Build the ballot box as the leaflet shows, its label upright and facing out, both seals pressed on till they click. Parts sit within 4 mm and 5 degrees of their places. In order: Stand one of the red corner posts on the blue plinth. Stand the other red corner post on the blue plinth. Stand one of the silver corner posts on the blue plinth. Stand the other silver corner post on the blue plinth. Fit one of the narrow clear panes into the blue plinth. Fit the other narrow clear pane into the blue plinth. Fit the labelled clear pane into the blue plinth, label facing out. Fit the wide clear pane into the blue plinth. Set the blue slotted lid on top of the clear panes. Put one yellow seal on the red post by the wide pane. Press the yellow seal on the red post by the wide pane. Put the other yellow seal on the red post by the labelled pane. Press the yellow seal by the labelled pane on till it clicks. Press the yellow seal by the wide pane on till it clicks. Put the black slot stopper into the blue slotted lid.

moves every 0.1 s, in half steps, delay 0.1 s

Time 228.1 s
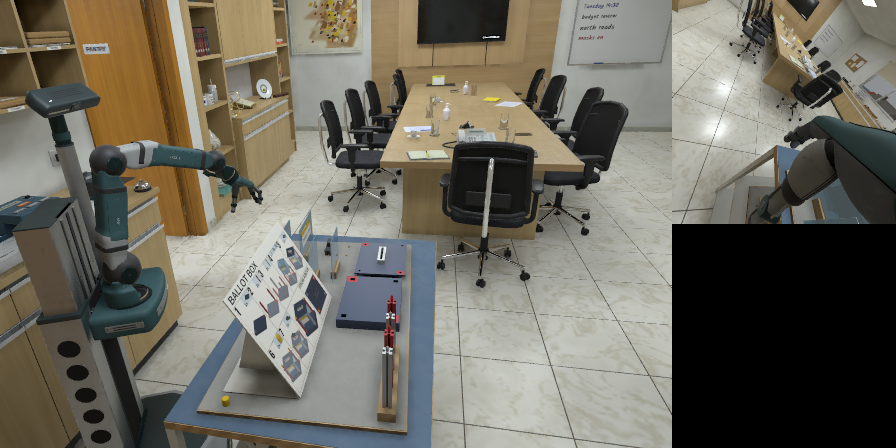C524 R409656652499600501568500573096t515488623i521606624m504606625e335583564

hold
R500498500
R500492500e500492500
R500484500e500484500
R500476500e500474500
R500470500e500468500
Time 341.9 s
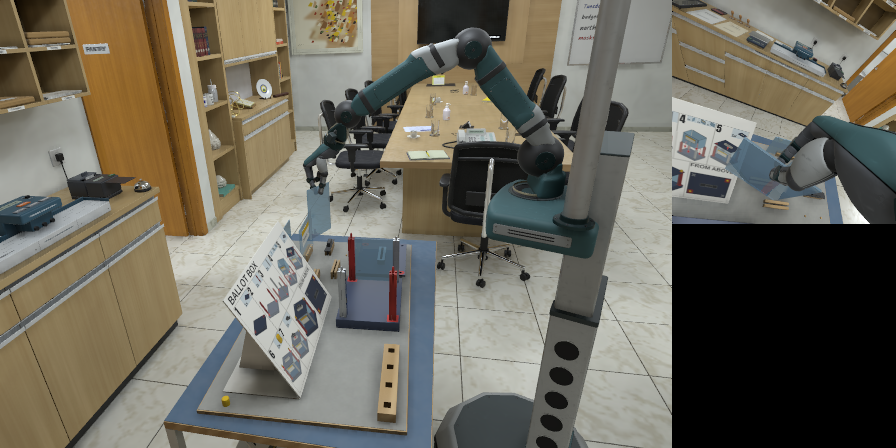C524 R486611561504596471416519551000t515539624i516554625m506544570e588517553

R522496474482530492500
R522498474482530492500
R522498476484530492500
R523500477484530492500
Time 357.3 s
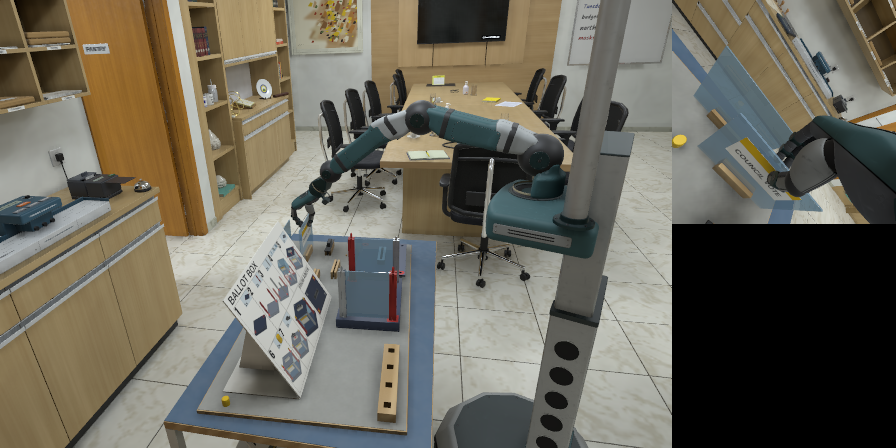C524 R468664621504598520401500517012t516533624i521560625m504560626e563564579

Rt499504500i500495500m500494500
Rt500504500i500494500m500494500
Rt500505500i500494500
Rt500503500m500499500
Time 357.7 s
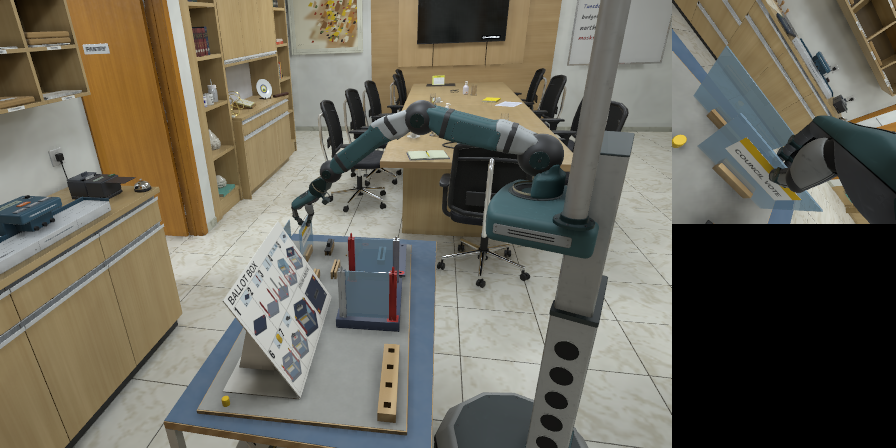C524 R468664621504598520401500517001t515537625i521554626m504553626e563564579

Rt501509497i500494497m500496498
Rt502519492i499489494m500493496
Rt503526488i498485492m500491495
R500488500t503524489m501491495
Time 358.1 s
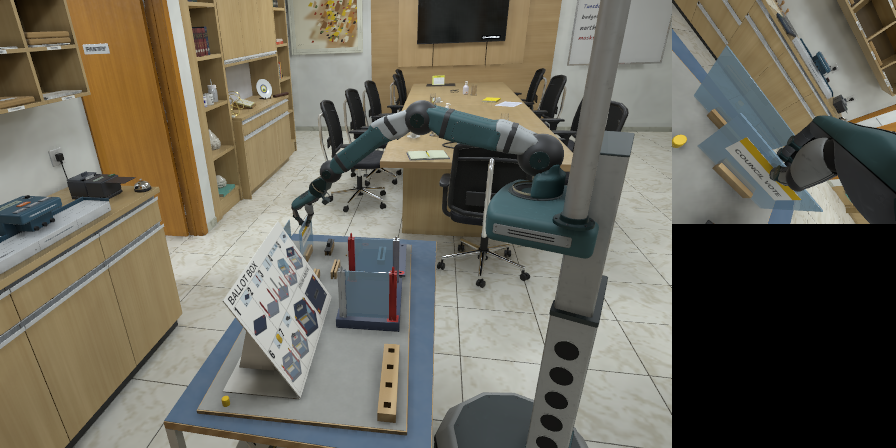C524 R468664621504598520401501517000t515539624i521552625m504552626e563564579

R500470500t503524489i500483493m501490495
R500448500
R500432500
R500414500
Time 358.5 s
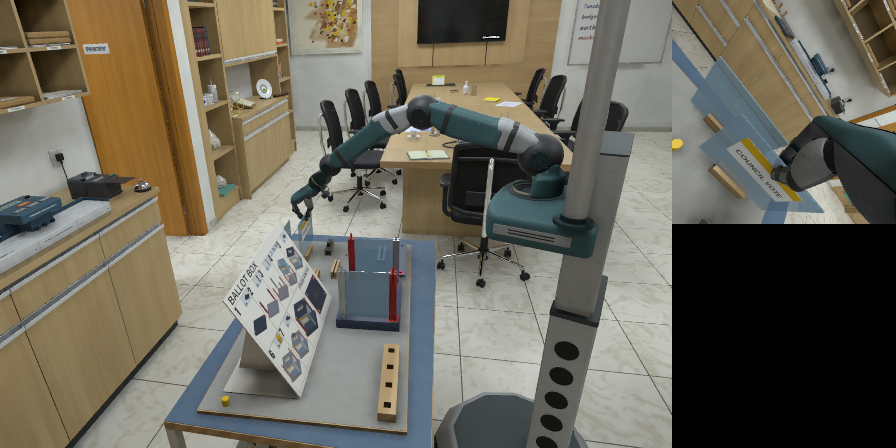C524 R468656621504598520401500516000t514539624i518551625m503552625e564560578

R501400502
R501390502
R500388500
R502388499
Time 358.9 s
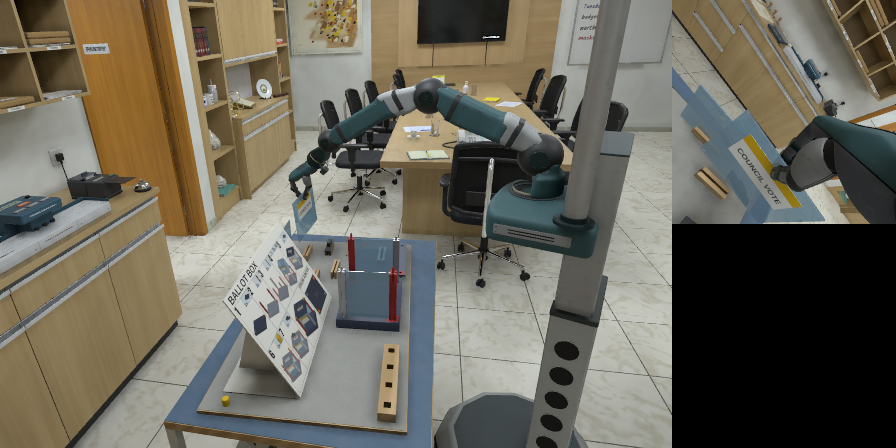C524 R468635621503598520401500517000t515540624i518552625m503551625e568549576

R505388496
R519398483
R540416462498500501500t502524489i502482491
R560442441496500500500
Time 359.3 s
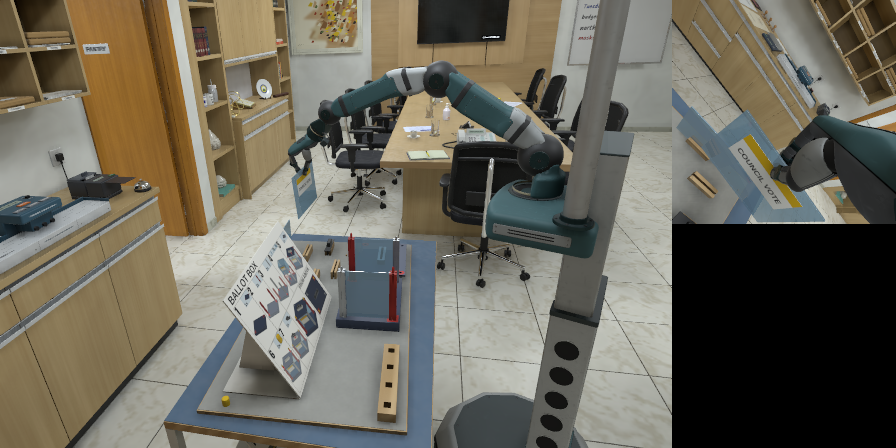C524 R471612619503598520401500516000t515540624i518552625m503551625e574538573

R572470429496500500500
R577492425494500500500
R578500420494502500500
R579502420493500499500
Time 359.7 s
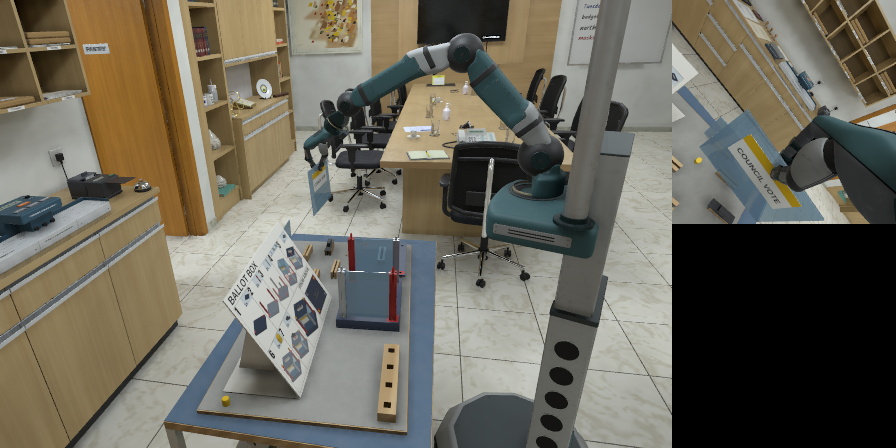C524 R486607603502599516401499516000t515540624i518552625m503551625e587521565

R579502418493500499500
R577504419491500499500
R577504419491500499500
R576502417491500499500t501524490m501492496
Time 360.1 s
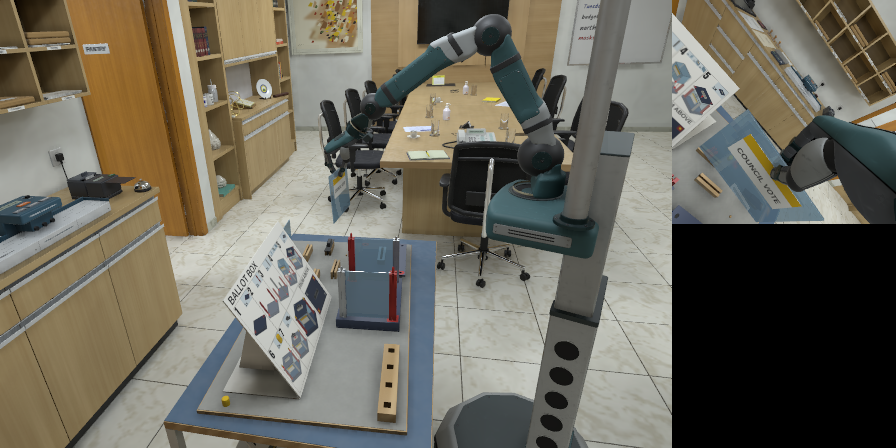C524 R502607586501599511401499517000t515540624i518552625m503551625e601510557

R575500415491500499500
R573502414489500500500
R573502414489498500500
R571502415489498500500
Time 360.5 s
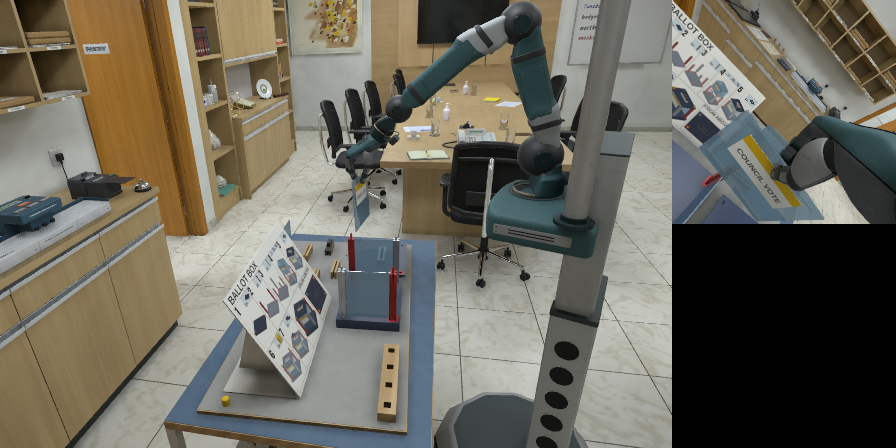C524 R518607569500600505401499516000t514540624i518552625m503551625e616504550

R567504416489498500500
R554514430489498500500
R535532453493500499500
R515544463493500499500t500524489
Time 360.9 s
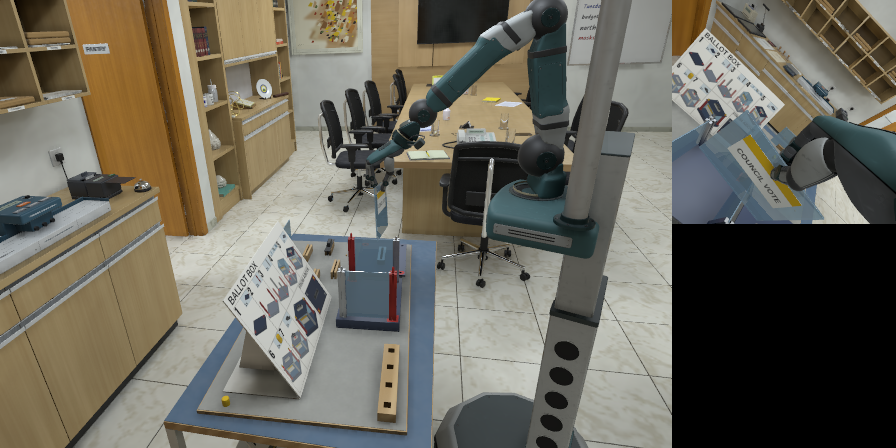C524 R532609554499600498401499515000t514540624i518552625m503551625e629502546

R500542459491500499500
R494534453491500499500
R492530449490500502500
R493528451490500502500
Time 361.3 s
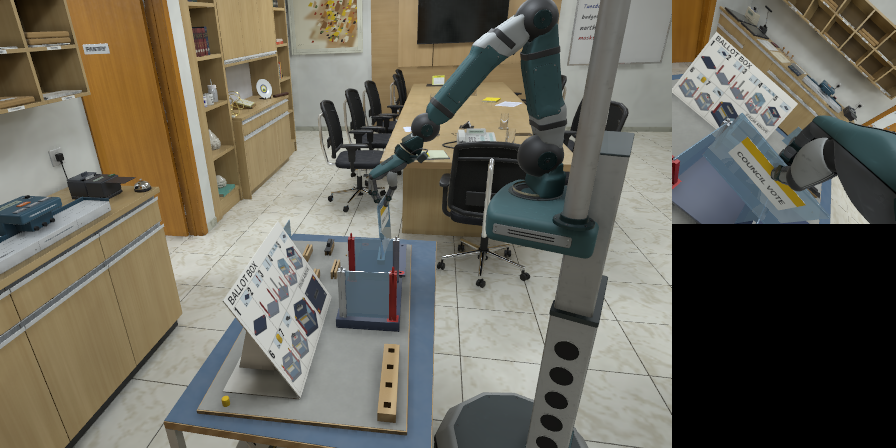C524 R532617545499600493401500515000t514540624i518552625m503551625e624502545

R494526459492500501500
R494522466494500500500
R497520471494500500500
R497514477
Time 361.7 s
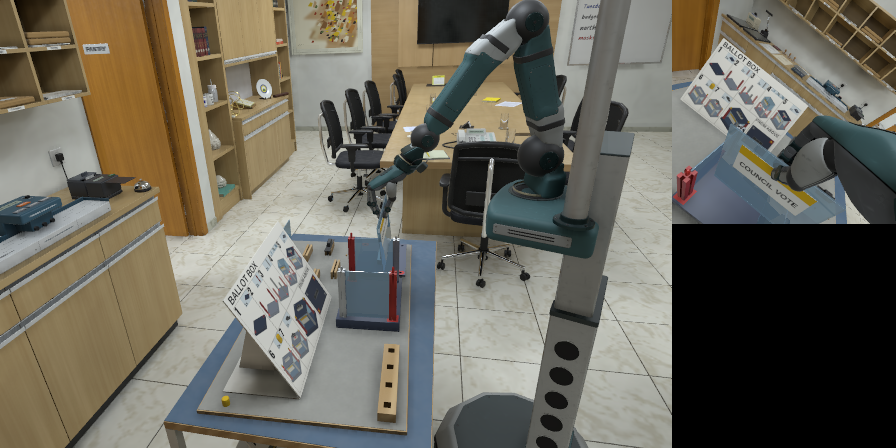C524 R530622538499599488401501515000t514540624i518552625m503551625e618503544

R499508487
R502494499
R505478511502500499500
R507462521504500500500
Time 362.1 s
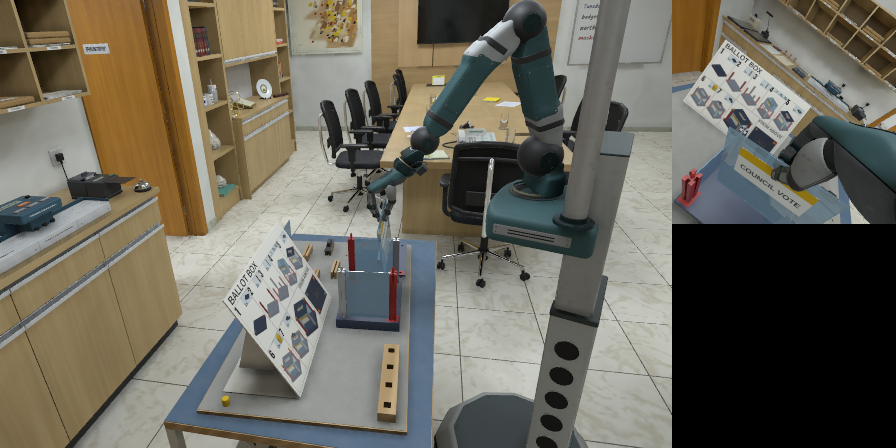C524 R530623536499599487401501515000t513540624i518552625m503551625e616504544

R506452526504500500500
R517456515
R533470491498500501500
R539484475496500500500
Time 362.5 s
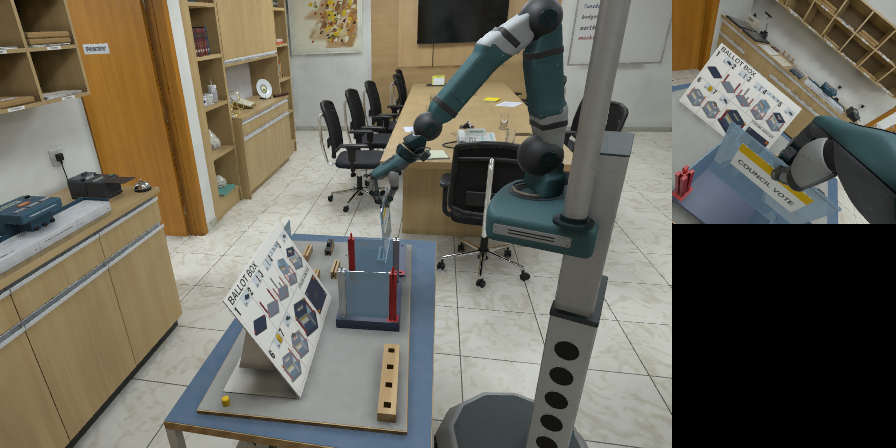C524 R533614540498599489401500515000t513540624i518552625m503551626e626502545

R532494474494500500500
R518498482
hold
R501500497499500498500
